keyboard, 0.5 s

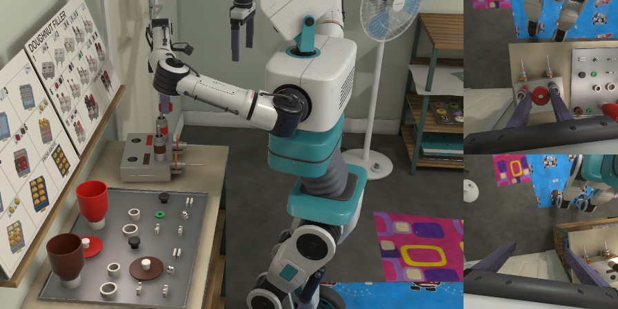R 44 830 2086, 0 100 0, -37 0 -93, 128. L -208 898 1776, 1 100 -1, 3 -1 -100, 45. Base. Camera 1128, 0 52 85, 100 -1 0

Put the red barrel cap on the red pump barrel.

L> a21 f21 w68 x10
